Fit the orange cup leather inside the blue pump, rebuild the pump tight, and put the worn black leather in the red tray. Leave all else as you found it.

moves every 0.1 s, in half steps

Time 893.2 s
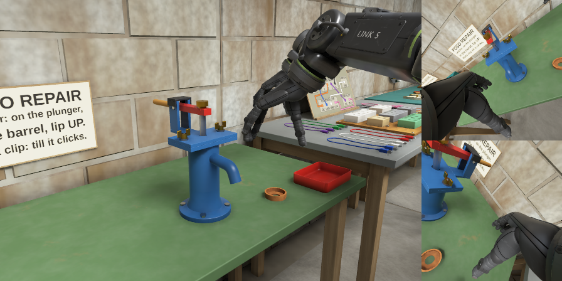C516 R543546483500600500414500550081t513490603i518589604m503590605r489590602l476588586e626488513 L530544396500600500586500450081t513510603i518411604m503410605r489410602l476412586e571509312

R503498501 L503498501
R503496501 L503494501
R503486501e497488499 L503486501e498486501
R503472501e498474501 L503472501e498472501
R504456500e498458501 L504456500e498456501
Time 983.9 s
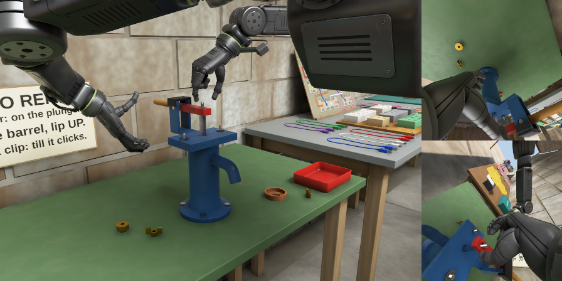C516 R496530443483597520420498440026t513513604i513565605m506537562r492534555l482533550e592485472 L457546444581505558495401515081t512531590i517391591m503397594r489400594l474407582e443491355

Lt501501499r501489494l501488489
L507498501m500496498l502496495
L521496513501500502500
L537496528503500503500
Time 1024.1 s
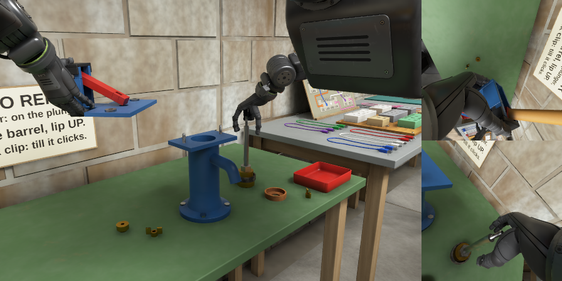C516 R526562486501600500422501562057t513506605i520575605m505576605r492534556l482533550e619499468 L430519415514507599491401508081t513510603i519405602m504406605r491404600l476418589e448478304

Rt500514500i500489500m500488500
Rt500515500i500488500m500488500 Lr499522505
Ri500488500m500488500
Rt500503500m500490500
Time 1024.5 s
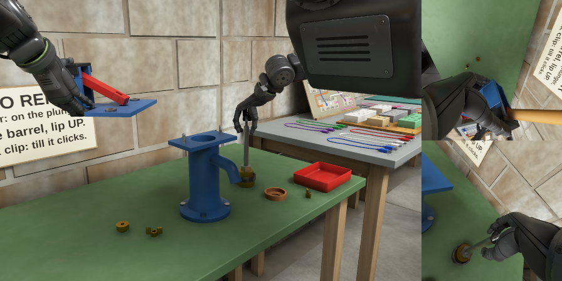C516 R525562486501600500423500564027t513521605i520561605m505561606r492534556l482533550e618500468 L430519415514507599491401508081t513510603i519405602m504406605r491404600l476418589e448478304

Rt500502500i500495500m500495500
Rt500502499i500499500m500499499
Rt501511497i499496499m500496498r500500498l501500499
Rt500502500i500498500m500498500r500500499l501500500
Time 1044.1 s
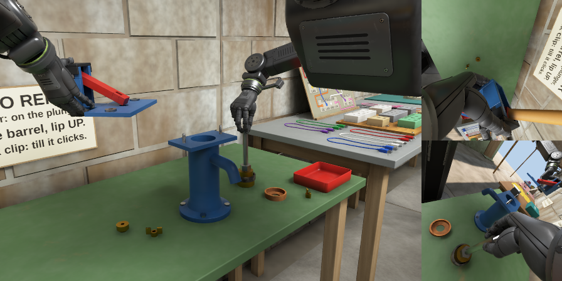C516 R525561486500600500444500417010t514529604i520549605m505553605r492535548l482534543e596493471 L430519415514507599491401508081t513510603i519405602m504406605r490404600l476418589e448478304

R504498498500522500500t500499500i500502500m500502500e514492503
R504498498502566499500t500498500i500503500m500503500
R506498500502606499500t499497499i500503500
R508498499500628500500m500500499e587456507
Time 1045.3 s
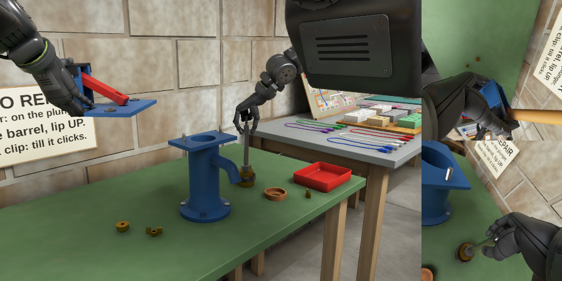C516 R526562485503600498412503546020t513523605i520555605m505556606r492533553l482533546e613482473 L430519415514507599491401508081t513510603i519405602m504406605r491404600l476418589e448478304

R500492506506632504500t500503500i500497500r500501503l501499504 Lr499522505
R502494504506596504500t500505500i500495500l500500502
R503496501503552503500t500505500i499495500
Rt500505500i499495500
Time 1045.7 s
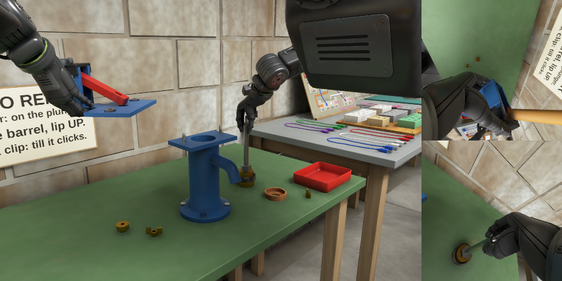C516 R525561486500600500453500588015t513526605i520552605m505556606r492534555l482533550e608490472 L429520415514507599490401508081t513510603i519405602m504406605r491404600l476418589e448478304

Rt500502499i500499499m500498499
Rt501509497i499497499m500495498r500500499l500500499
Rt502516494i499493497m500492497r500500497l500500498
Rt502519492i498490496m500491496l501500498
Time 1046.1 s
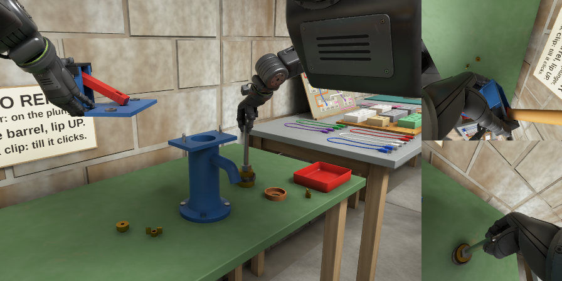C516 R525561486500600500455500589010t513529604i520551605m505552604r492534554l482533549e608490472 L430519415514507599491401508081t513510603i519405602m504406605r491404600l476418589e448478304

Rm500493497r500500497l501500498
R504498498i498490496l501501498
Rr500500498
Rt502517494r500500498l500500498
Rr500500498l500500498
hold
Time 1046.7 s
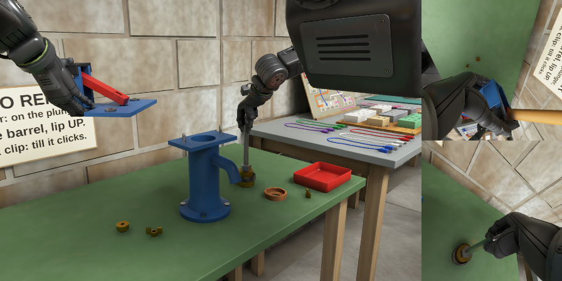C516 R525561486500600500455500589008t513530604i520550605m505551604r492534550l483533545e608490472 L430519415514507599491401508081t513510603i519405602m504406605r491404600l476418589e448478304

R504498498500486500500r499501498l500500498e501490502
R504498498500444500500
R506498498500404500500
R506498498500380500500e534448503
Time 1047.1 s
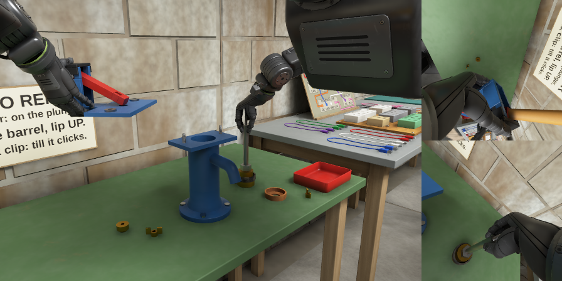C516 R525561485501600500427501569008t513530604i520550605m505551604r491534548l482533544e611488472 L430519415514507599491401508081t513510603i519405602m504406605r491404600l476418589e448478304

R506498498498376501500r500501499l500501499
R504498500499390503500
R502496506502410504500e478458505
R500496506504424505500
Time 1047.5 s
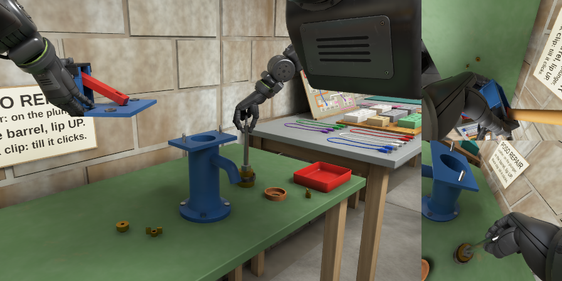C516 R525561486502600500401502513008t513530604i520550605m505551604r492535547l482534543e611477473 L430520415514507599490401508081t513510603i519405602m504406605r491404600l476418589e448478304

R502496504502428504500e511564495
R504498500501410502500
R506498500499388503500t500517493r500501499l500501500 Lr500522505
R504498498499370503500
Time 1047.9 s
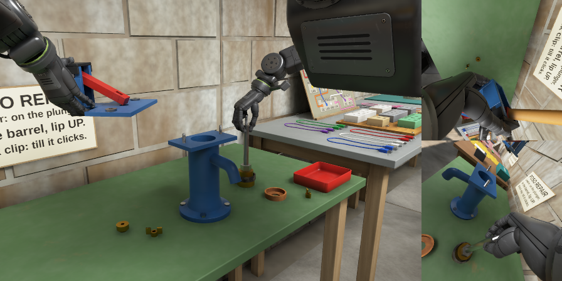C516 R526561486502600501409502460008t514530604i520550605m505551604r492536547l482535543e611488472 L430519415514507599491401508081t513510603i519405602m504406605r491404600l476418589e448478304

R500498496497366503500e395542491
R500496496497396503500
Rt499514494i499491497
Rt500506498i499496499m500498499
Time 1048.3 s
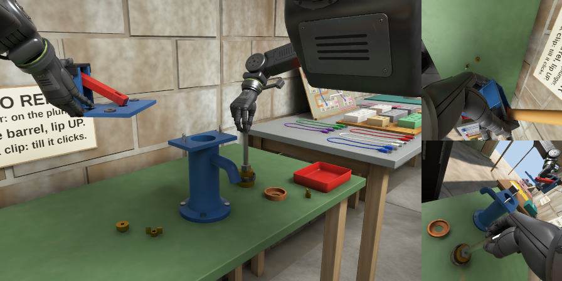C516 R525561486500600500443499418008t514530604i520550605m505551604r492536547l482535543e597493471 L429520415514507599490401508081t513510603i519405602m504406605r491404600l476418589e448478304

Rt500499500i500501500m500501500
Rt500499500
R503498497502504499500t500499500i500502500m500502500
R504498498502538499500t500499500i500502500m500503500
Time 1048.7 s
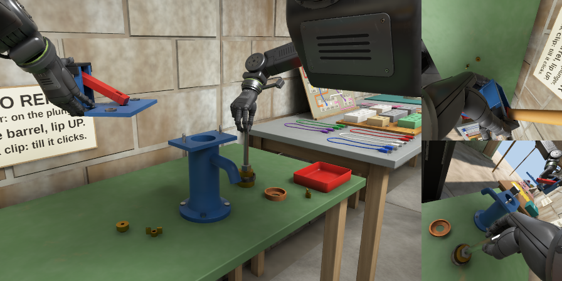C516 R525561486500600500442500419013t514527604i520552605m505553604r492536547l482535543e597493471 L430519415514507599491401508081t513510603i519405602m504406605r491404600l476418589e448478304

R504498498500584500500t500499500i500503500e568478509
R506498498500618500500i500501500m500500499
R507498497501632502500m500499500
R507496495500620504500 Lr499522505
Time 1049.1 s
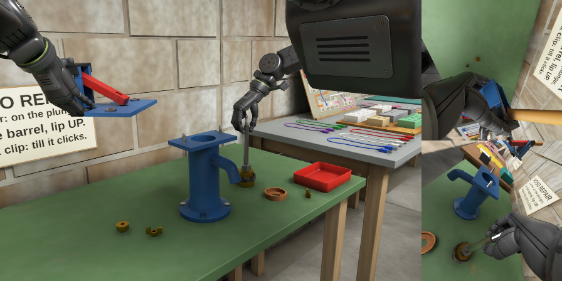C516 R525562486503600501404503471016t514526604i520554605m505554604r492536547l482535543e609488472 L430519415514507599491401508081t513510603i519405602m504406605r491404600l476418589e448478304

R504494494500598504500t499498500i500501500m500500501r500500501l500500501e507420506
R502494495498580505500e489430505
R503496492497570503500m500501501l500500502e494466502
R505500491496582502500t500498500i500501500m500501501r500497503l501498504e518530497 Le497504503
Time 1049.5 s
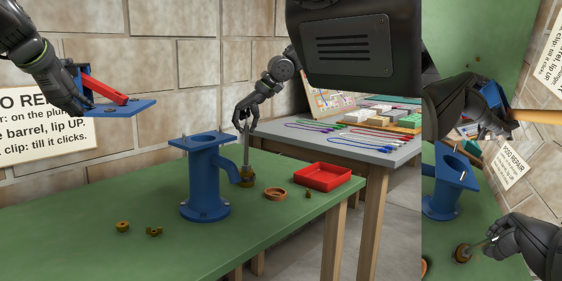C516 R525561485502600500402502519018t513524604i520555605m505554605r492536548l481535544e610476473 L429520415514507599490401508081t513510603i519405602m504406605r491404600l476418589e448478304

R505498496498606501500t500499500m500502500r500499503l500499503
R503494503503630503500i500501500m501501500r500499506l501498504
R503494507506640504500t499500500m501501500l500499503e462558496
R500494504506614504500t499505500i500496500r500499504l501499503e445534499
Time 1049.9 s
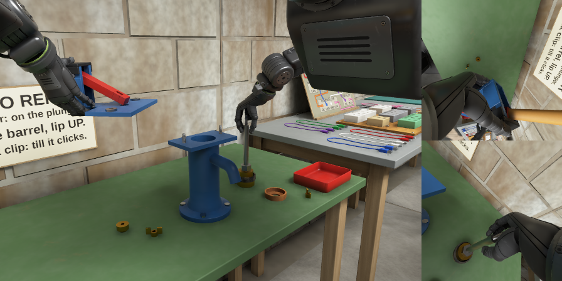C516 R526561485501600499439502579020t513523604i520556605m506556605r492534554l482533549e612487472 L430519415514507599491401508081t513510603i519405602m504406605r490404600l476418589e448478304

R501494502503568503500i500496500r500500502
Rt500504500i500496500
Ri500496500
Rt500499500i500496500
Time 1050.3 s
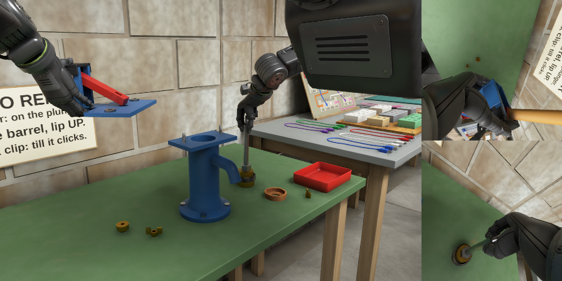C516 R525561486500600500456500590015t512527605i520551605m506556605r492534555l482533550e607489472 L430520415514507599490401508081t513510603i519405602m504406605r491404600l476418589e448478304

R506500498500498500500t501503499i499500500m500499500
R504500498500470500500t501511497i499497499m499495499r500500498l500500498
R504500498500426500500t501512496i499496498m499495498e535478501
R506498498500390500500t501508498i499497499m500497499r500500497l501500498
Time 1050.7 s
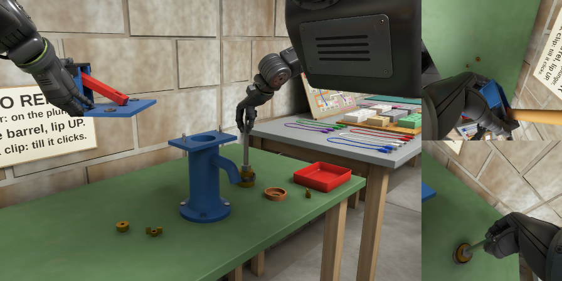C516 R525561485501600499435501576009t513530604i520550605m505553604r492534554l482533548e610488472 L430519415514507599491401508081t513510603i519405602m504406605r491404600l476418589e448478304

R506498498500374500500t501508498i499495498m500498499l501500498
R506496498499380503500t500510497i499494498m500497499r500500498e489428505 Le498500505
R504494505502400504500t499511496i499493497m500494498r500500498l500500498e474438504 Le497500503
R501492508502418506500t499512495i499493497m500492497r500500498l500500498e484480502
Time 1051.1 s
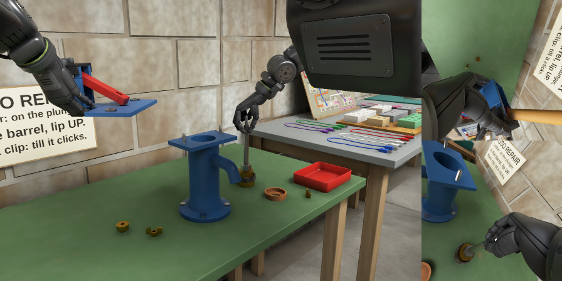C516 R526562485502600499402502520006t514532603i519547604m505554604r492534551l483533546e611478473 L430519415514507599491401508081t513510603i519405602m504406605r490404600l476418589e448478304

R501492508502428506500t499513494m500490496r500500498e504534498
R502494504502422504500r500500498l500500498e503566497 Lr500522505
R504494500501402502500t498513495i499495499m500489496r500500498l500501498
R504494498499380503500r500501498
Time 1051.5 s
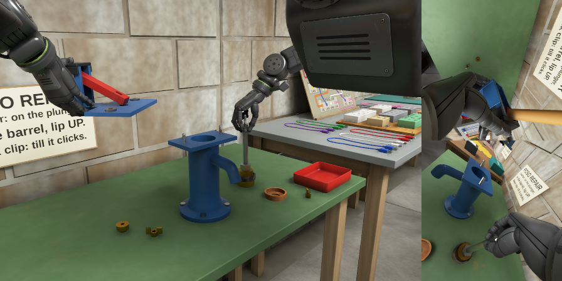C516 R526561486502600501404503471005t514533603i519546604m505554605r492534549l482533544e611485472 L430519415514507599491401508081t513510603i519405602m504406605r491404600l476418589e448478304

R502494495497366503500
R500494496497374503500t498515494m500489495l500501499e397538491
R500494496497414503500
Rt498510496i500497499m500492497
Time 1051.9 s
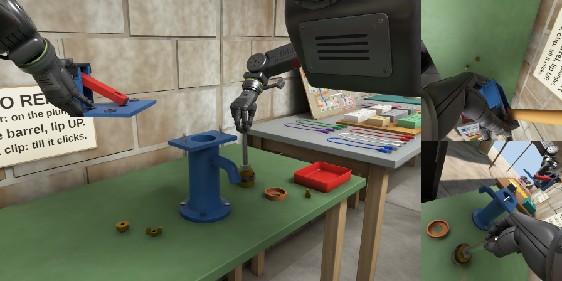C516 R525561486500600500441500419005t514533603i519546604m505554605r492535548l482534543e598493471 L429520415514507599490401508081t513510603i519405602m504406605r491404600l476418589e448478304

Rt500502499i500499499m500498499
Rt500499500i500501500m500501500l500499501
R506496498t500499500i500502500m500501500
R504498498502514499500t500499500i500503501m500502500
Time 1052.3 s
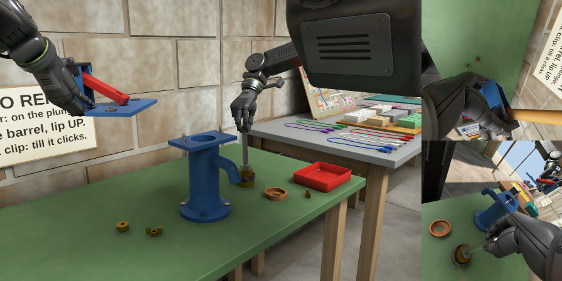C516 R525561486500600500443500418009t514530604i520547604m505555605r492535548l482533544e597493471 L430519415514507599491401508081t513510603i519405602m504406605r491404600l476418589e448478304

R504498498502556499500t500498500i500503500m500502500
R504498498502600499500t499497500i500504500m500503500e581478508
R506498498501626502500m500501500
R507496497499628503500t499498500m500498500e561438507 Lr499522505
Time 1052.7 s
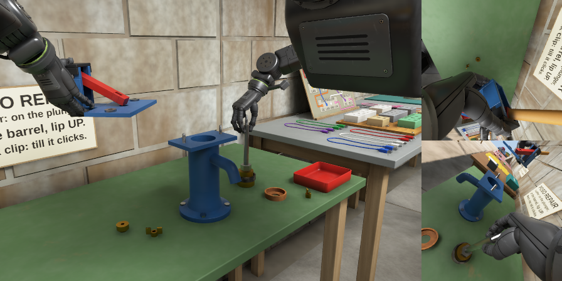C516 R525561486502600501413503451016t514527604i520552604m505558605r492535548l482533544e607489472 L430520415514507599491401508081t513510603i519405602m504406605r491404600l476418589e448478304

R505496496500612504500t499500499i499500500e526426506
R502494495500592504500
R501496493498576505500t500501500e493450505
R503498492497574503500i500498499e509500501 Le499504507
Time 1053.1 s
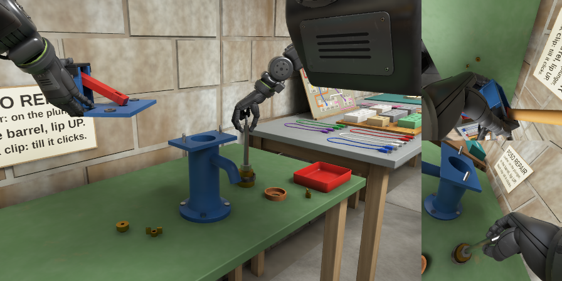C516 R525561486502600500401501513015t513526604i519552604m505555605r492535548l482533544e610477473 L430520415514507599490401508081t513510603i519405602m504406605r491404600l476418589e448477304

R506500493498594501500i500499500
R504496500501620502500t501501500
R502492506503638503500t500498500i500502501r500500502l501500501
R500492506506634504500t499500501i501503501r500499508l501499506e454548497
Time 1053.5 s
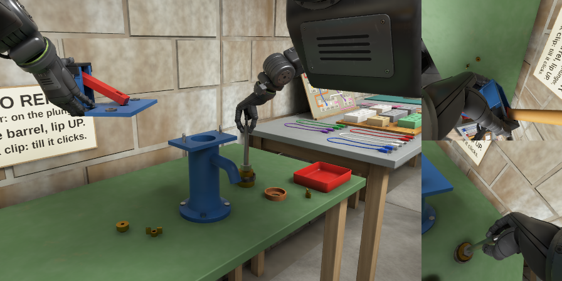C516 R525561485502600498431502572016t514526604i519553605m505556605r492534549l482533544e613486472 L430519415514507599491401508081t513510603i519405602m504406605r491404600l476418589e448478304

R502494504503594503500t499502501e452522500
hold
Rt499504500
R506498500502504499500t500505498i500497499m500497499
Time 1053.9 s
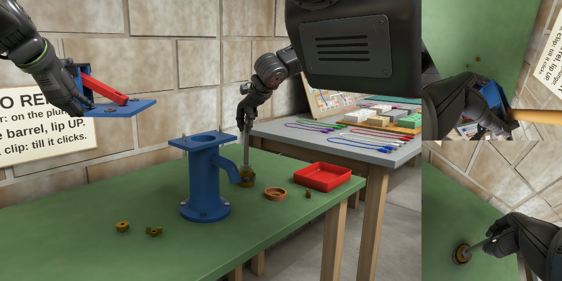C516 R525561486500600499456501590015t513528605i520554605m505555605r492534556l482532550e607489472 L430520415514507599490401508081t513510603i519405602m504406605r491404600l476418589e448478304

Rt501512496i499494499m500494498r500500498l500501499
Rt502518492i499491497m500491496l500500498
Rt502518492i499492497r500500497
Ri499492497m499491497l501500498
Rt501517493r500500498l501500498
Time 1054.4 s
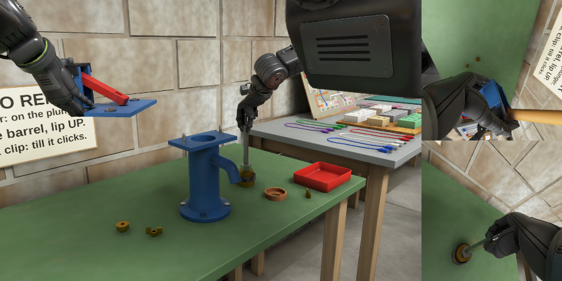C516 R525561486501600500456500590008t513531603i520551604m505552604r492534552l483533547e607489472 L430519415514507599491401508081t513510603i519405602m504406605r491404600l476418589e448478304

Rr500500498
Rr500500498l500500498
hold
Rr499500498l500500498
R504498498500492500500
R504498498500454500500
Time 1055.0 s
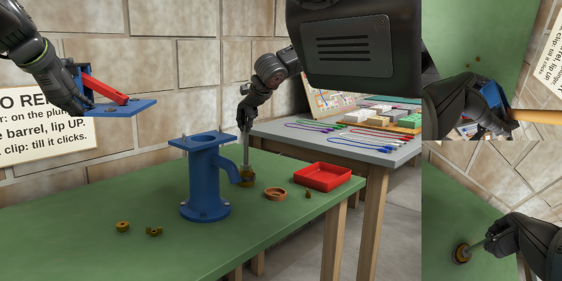C516 R525561486501600500455500590008t513531603i520551604m504552605r492533549l482533544e607489472 L430519415514507599491401508081t513510603i519405602m504406605r491404600l476418589e448478304

R504498498498410501500r500501499l500501499e539474501
R506498500498382501500
R506498498499374503500e515434505
R504498498500388504500 Lr500522505
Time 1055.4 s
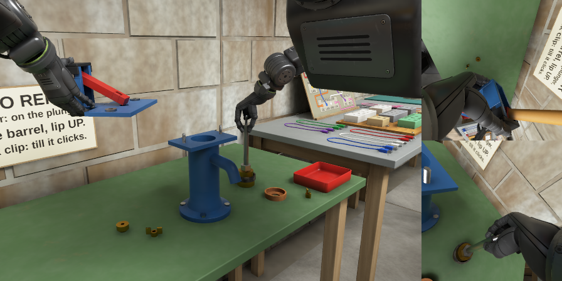C516 R526561485502600499413503550008t514531603i520550604m504552604r492534548l482534543e613483473 L430519415514507599491401508081t513510603i519405602m504406605r491404600l476418589e448478304

R503496503502408504500t500517493r500501499l500501499e474444504 Le497502503
R503496507502426504500
R502496506502432504500
R503498501501422502500
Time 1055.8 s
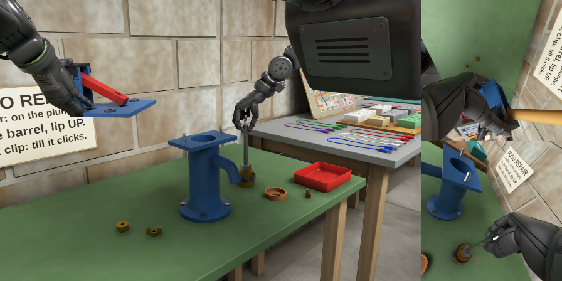C516 R525561486502600500400502502007t514531603i520550604m504552605r492535548l482535543e611478473 L430520415514507599490401508081t513510603i519405602m504406605r491404600l476418589e448478304

R504498498501400502500e482578494
R504498498499378503500t499516493i498493498m501492496r500501499
R503498497497364503500
R500496496497380503500e401536491
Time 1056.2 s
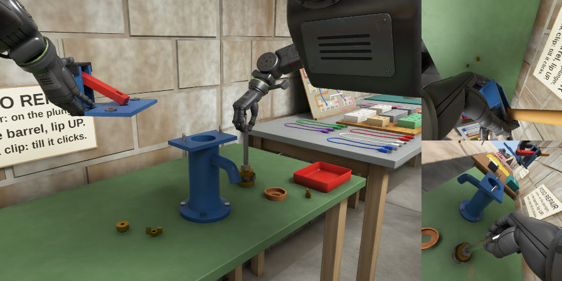C516 R526561486502600501413502450008t514531603i520551604m505552605r492536547l482535543e605490472 L430519415514507599491401508081t513510603i519405602m504406605r491404600l476418589e448478304

R502496495497422503500
R502496495t499509497i499496499m500495498
R505496496500490500500t500501500i500499500m500499500
Rt500499500i500501500m500501500
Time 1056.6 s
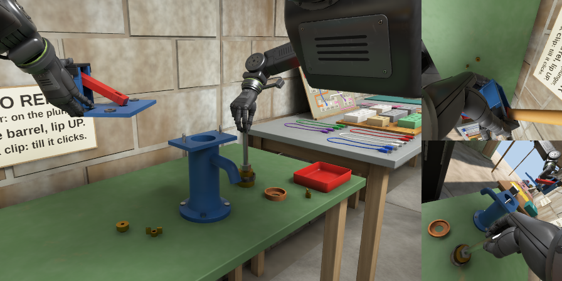C516 R525561486499600500443499418009t514530604i520551605m505552605r492536547l482535542e597492471 L430520415514507599490401508081t513510603i519405602m504406605r491404600l476418589e448478304

R506498498502502499500t500499500i500502500m500502500
R504498498502522499500t500499500i500503500m500503500 Lr499522505
R504498498502566499500t500499499m500503500
R504498498500606500500i500501500m500501500e580476506
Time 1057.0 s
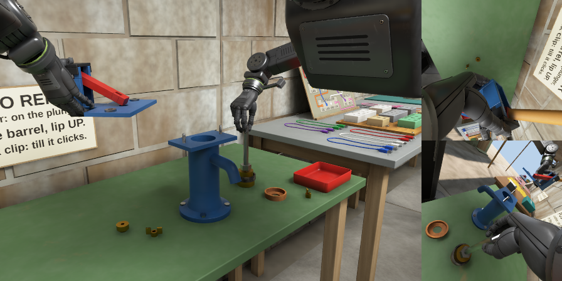C516 R525561486501600501432501426016t515527604i520554605m505555605r492536547l482535542e600491472 L430520415514507599490401508081t513510603i519405602m504406605r491404600l476418589e448478304

R506498498500628500500t499500499
R506496498499624503500m500499500e552432507
R504496494500604504500t500501500
R502496495500582504500
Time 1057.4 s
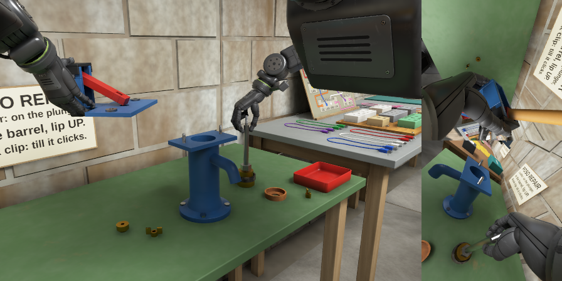C516 R525561486502600501401502488016t514526603i520554605m505555605r492536547l482535542e611482473 L430520415514507599491401508081t513510603i519405602m504406605r490404600l476418589e448479304

R504496494497568503500e481434501
R505496491497564503500e500486500 Le496490506
R505498491498582501500e527548498 Le496492506
R506498498501610502500e520578496
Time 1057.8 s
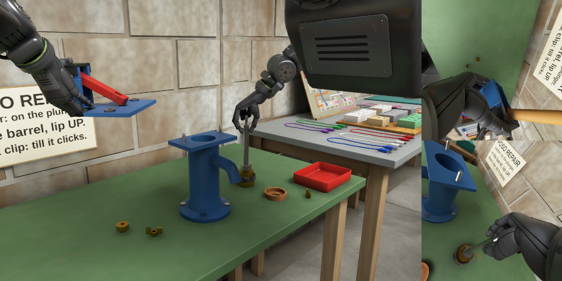C516 R525561485502600499403502523016t514527604i520554605m505555605r492536547l482535542e611477473 L429519415514507599490401508081t513510603i519405602m504406605r491404600l476418589e448478304

R503494507503632503500t500498500r500500501l500500501
R501492508506640504500t498498501m500501500r500498508l500498506
R502494504505606502500t498501501i500496500r500498509l500498507
R502496499503560501500
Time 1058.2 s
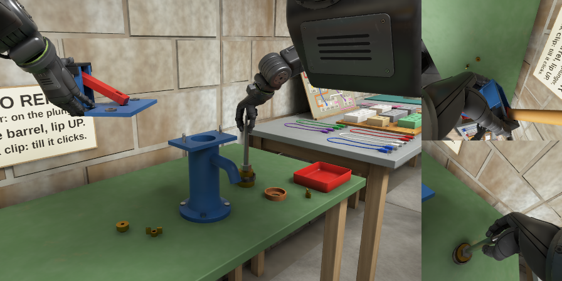C516 R525561486501600499443501582017t513525604i520554605m505556605r492534551l482533546e608488472 L430519415514507599491401508081t513510603i519405602m504406605r490404600l476418589e448478304

Rt500504500
Rt500504500i500496500
Rt501506498i499498499m500497499r500500499
R504498500500494500500t501511496i499496498m500494498r500500497l501501498
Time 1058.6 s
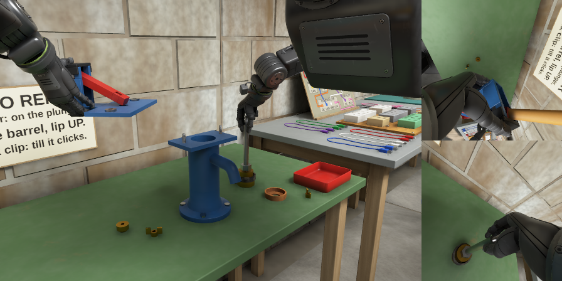C516 R525561486500600500457501590013t513528605i520550605m505556605r492534556l482533550e607489472 L430519415514507599491401508081t513510603i519405602m504406605r490404600l476418589e448478304

R504498500500460500500t501508497i499497499m500496499e516482502
R504498500500416500500t501508498i499495499m500497500r500500497
R506498498500384500500t501509497i499494498m500497499l500500498
R507498497499372503500t500511496i499493497m500496498r500500498e517442504 Lr500522505
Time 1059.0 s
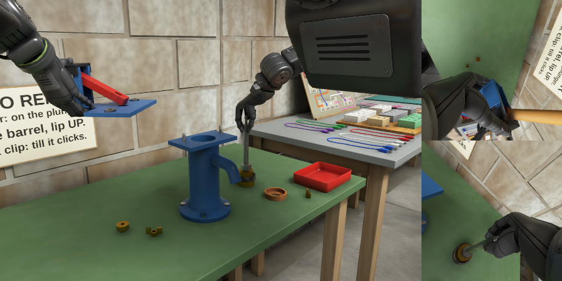C516 R525561485502600499427502568009t514530604i520549605m505553604r492534552l482534547e612485472 L430519415514507599491401508081t513510603i519405602m504406605r490404600l476418589e448478304

R506498500500382504500t499513495m500495498r500500498l500500498e487428505 Le498500505
R504494505502402506500t499514495i499494498m500493498r500500498e478446505 Le499500507
R501494508504420505500t500515494i499494498m500491497r500500498l500501498
R500494506502428504500r500500498
